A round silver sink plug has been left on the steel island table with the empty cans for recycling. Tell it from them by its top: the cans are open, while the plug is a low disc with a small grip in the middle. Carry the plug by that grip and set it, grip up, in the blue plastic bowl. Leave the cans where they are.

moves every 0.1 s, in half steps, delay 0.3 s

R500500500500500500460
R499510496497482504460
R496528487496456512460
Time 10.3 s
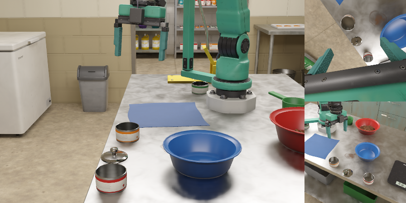C517 R491539489492599492595505468110

R491544478492428523465
R490556472492406533500
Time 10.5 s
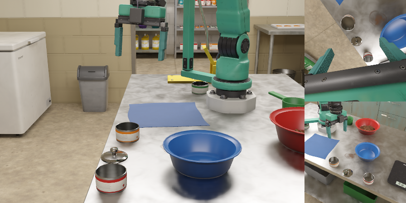C517 R490539489492599492595505468095

R489558470493394543500
R487560469494390552500
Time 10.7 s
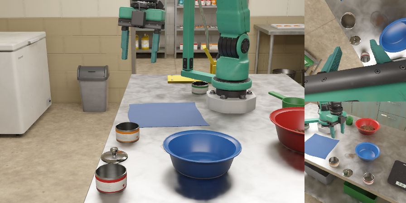C517 R490541488490599490598508482056

R487556469496390560500
R487554469501392565500
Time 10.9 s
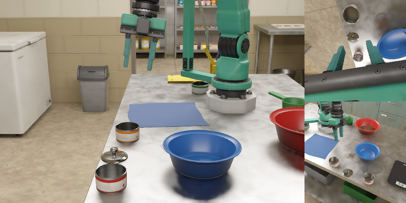C517 R489548485482596481596522518050

R487550469505396570500
R487550469510400575500
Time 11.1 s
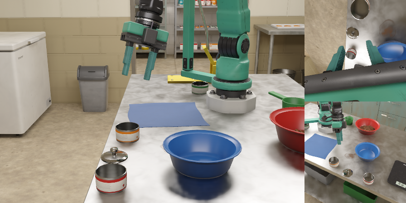C517 R488552483475594475585533540050

R487550469513404579500
R485550469519408584500
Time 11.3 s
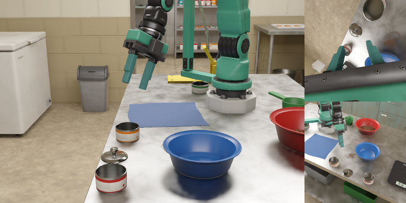C517 R486557480465586463553550568050

R485552469524412587500
R485552469530418590500
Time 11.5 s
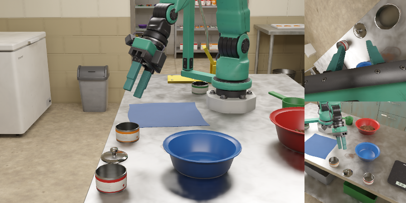C517 R485562477458579455519556581050

R485556469534422587500
R483558471541428582500
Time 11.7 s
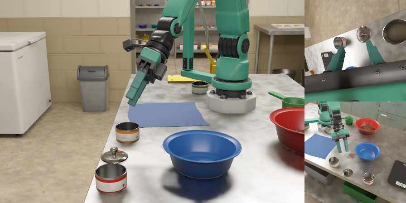C517 R484565475454573449492553584050

R482556473540442565500
R484550477529462543500
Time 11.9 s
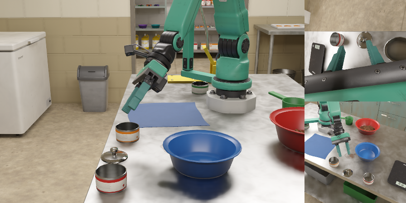C517 R483571472448563442452535581050

R488536484516480523500
R493520491
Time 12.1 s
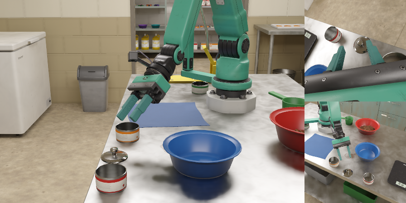C517 R481576469446558440432512572050

hold
hold
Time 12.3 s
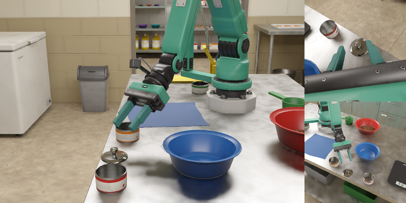C517 R480579468446558439427503568050

hold
R487516490502500498500
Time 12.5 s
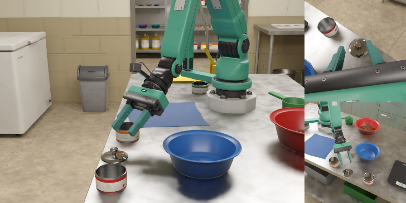C517 R480581467445557439425500566050

R477532480503502496500
R472544475505502497500
R474548475503502496500
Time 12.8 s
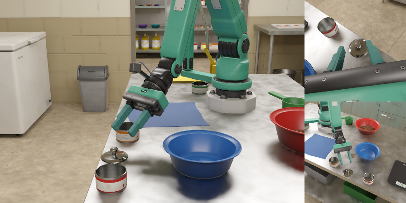C517 R480581467445557439425500566050

R481542481
R486534488502500498500
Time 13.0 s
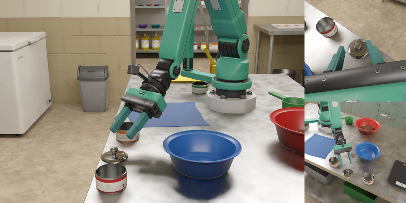C517 R478583466446558439425500567050

R493520493
R496510497
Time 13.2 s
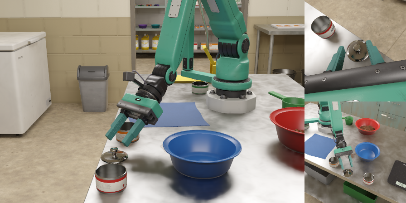C517 R475588463446560440426500567050

hold
hold
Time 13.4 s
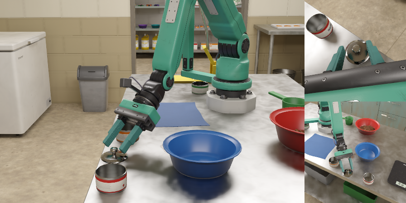C517 R474591462447560441426500567050

hold
R500500500500500500460
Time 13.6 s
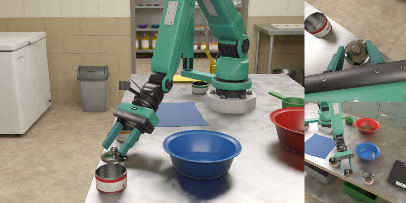C517 R474592462447560441426500567050

R500500500500500500460
R500500500500500500460
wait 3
R500500500500500500460
R500500500500500500477
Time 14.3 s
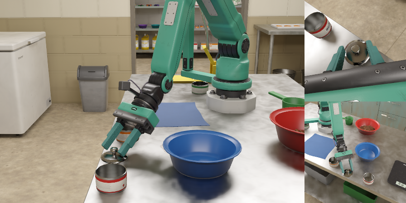C517 R474592462447560441426500567050

hold
hold
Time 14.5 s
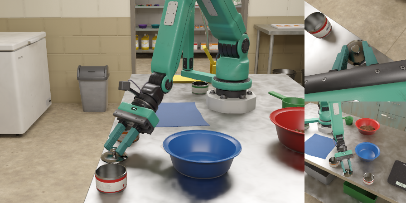C517 R474592462447560441426500567022

R500486500
R502462500
R511432498500498500500
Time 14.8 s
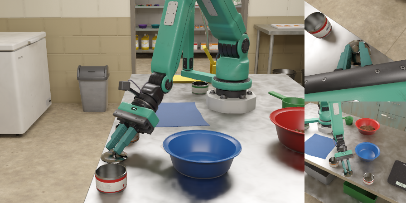C517 R474592462447560441426500567019

R527406494500496500500
R553404488500490500500
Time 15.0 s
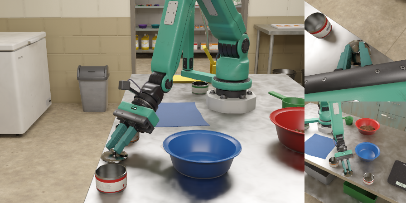C517 R474591462447560441426500567019

R584418479500484500500
R611446476500478500500
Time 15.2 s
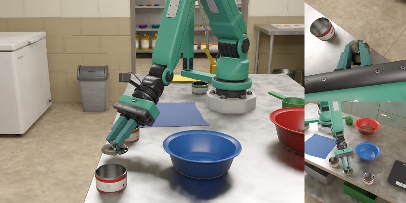C517 R475584462447560441425500566019

R629470471500474500500
R637488470500472498500
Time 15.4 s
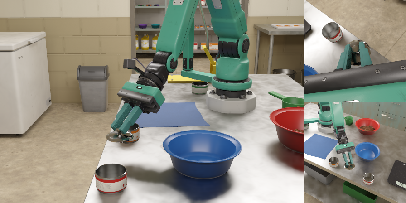C517 R479576461449560439423500564019

R641498471503470496500
R639504470505470497500
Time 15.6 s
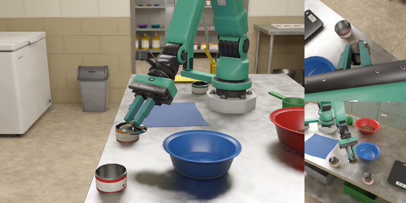C517 R489571459453560436419500559019

R636510472507470497500
R620512475507472497500
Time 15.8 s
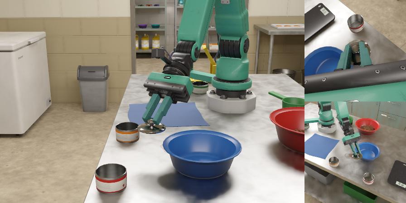C517 R503571456460561432414500550019

R597512479505478497500
R565508486502484498500
